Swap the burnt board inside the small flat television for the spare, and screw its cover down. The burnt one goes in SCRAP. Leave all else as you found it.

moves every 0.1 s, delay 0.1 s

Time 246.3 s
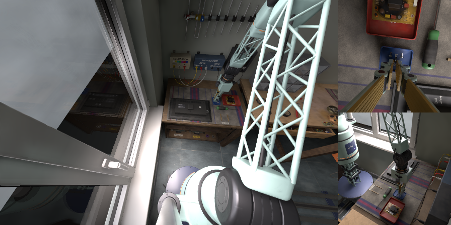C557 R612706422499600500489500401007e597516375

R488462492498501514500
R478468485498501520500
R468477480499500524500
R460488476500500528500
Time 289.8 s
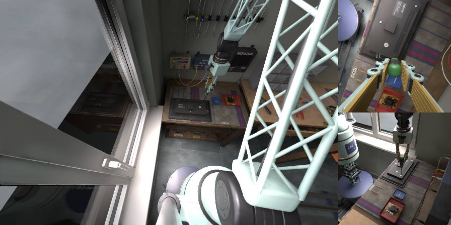C557 R578659409500600500498500600030e570474347

R500502501500542500500
R500502501500542500500
R500502500500542500500
R500502501500542500500
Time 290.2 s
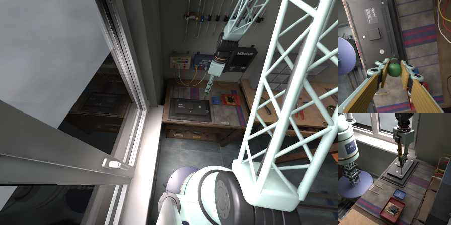C557 R578659410500600500557500582030e569474347

R500502501500542500500
R500502501500542501500
R501502500500542501500
R501502500500542500500
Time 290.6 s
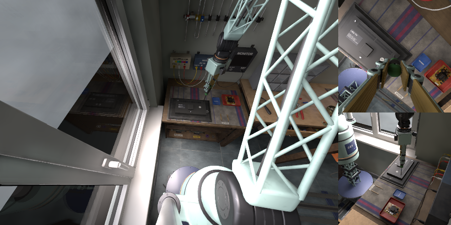C557 R579659410500600500594500535030e570475347

R501502500500542500500
R501502500500542500500
R501502500500542501500
R500502500500542500500
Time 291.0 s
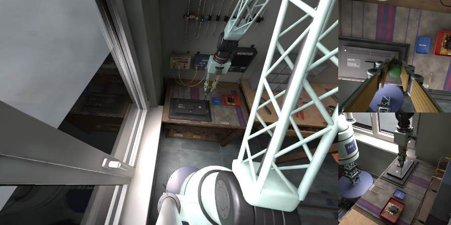C557 R579659410500600500597500474030e570475347

R500502500500542500500
R500502499501542500500
R501502499501542500500
R501502500500542501500
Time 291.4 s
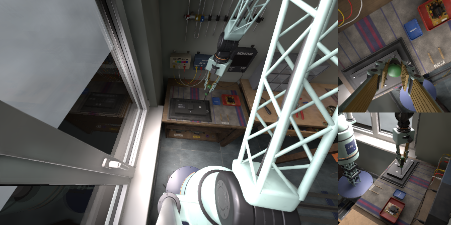C557 R579659410500600500564500423030e570474347

R500503500500543501500
R500502499500543500500
R500502499501542500500
R500502500500542500500
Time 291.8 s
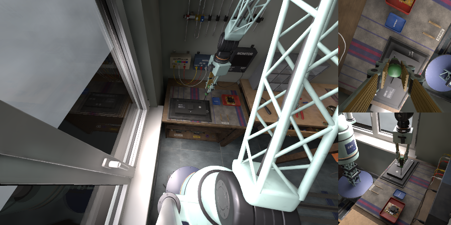C557 R579659410500600500514500401030e570474347

R500502500500542500500
R499502500500542500500
R500502499501539500500
R500502500501525500500
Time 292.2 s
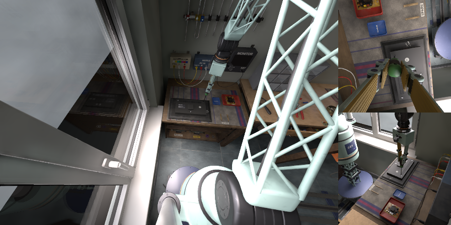C557 R579659409500600500449500414030e570474347

hold
hold
hold
R500499500
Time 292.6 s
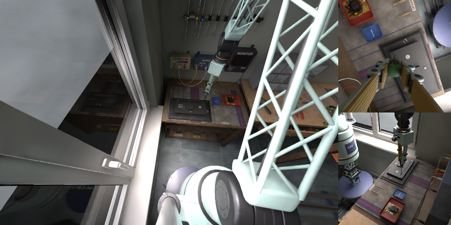C557 R579659409500600500442500418030e570474347

R500496500500498500500
R500495500500483500500
R500497500501467500500
R500499501500460500500
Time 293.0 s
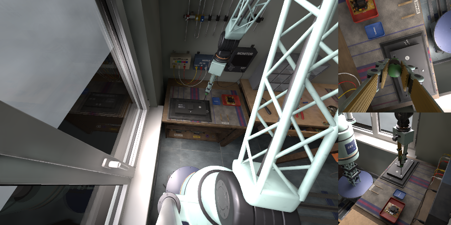C557 R579657409500600500465500406030e570473346

R500500501500459500500
R500500501500458500500
R500500500500459500500
R500499500500459500500
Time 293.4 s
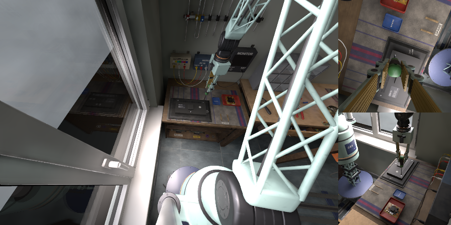C557 R579657410500600500525500403030e570474346

R500500500500459500500
R499500500500459500500
R499500500500458500500
R499499500500458500500
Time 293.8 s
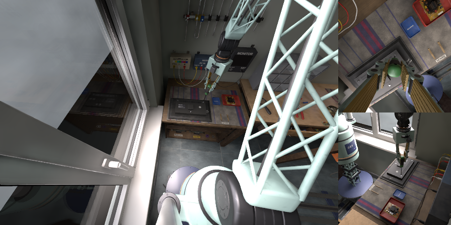C557 R579657410500600500577500436030e570474346

R500500500500458500500
R500500500500459500500
R500500500500459500500
R500500500500459500500
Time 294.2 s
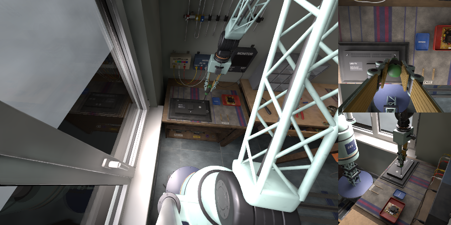C557 R579657410500600500600500494030e570474346

R500500500500458500500
R499500500500459500500
R499499499501459500500
R500499499501459500500
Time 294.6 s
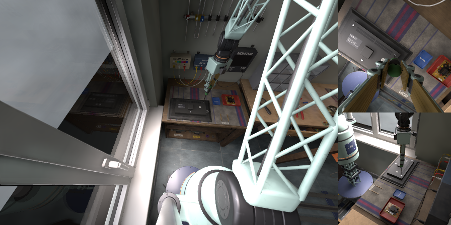C557 R579657410500600500589500546030e570474346

R500499499500458500500
R500500500500458500500
R500501500500459500500
R501500499500459499500
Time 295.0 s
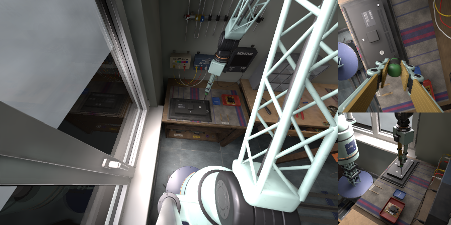C557 R579657409500600500538500593030e570474346

R500500499500458499500
R500499499500458500500
R500500500500459500500
R500500500500459500500
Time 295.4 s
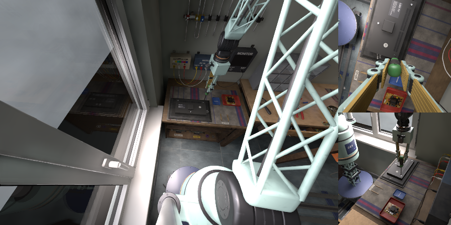C557 R579657409500600500476500597030e570473346

R500500500500459500500
R501500500500459500500
R501500500500458500500
R500501500500459500500
